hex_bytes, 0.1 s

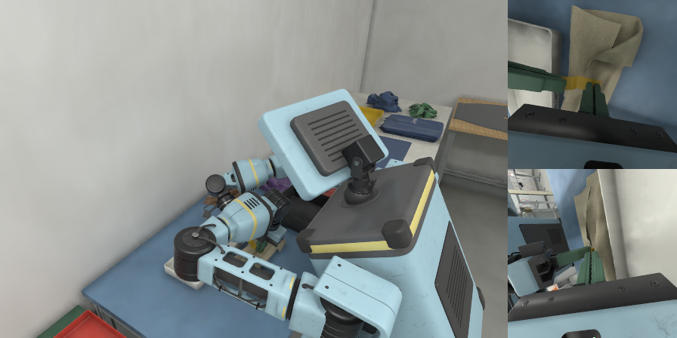R -28 769 868, 53 60 -60, -52 79 33, 1. L 16 789 835, -22 97 13, 81 26 -53, 2. Base. Camera 821, 0 50 86, 100 1 0

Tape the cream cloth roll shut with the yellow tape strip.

8018128047BD7FE7F3FF3800800800800800800F20800800800
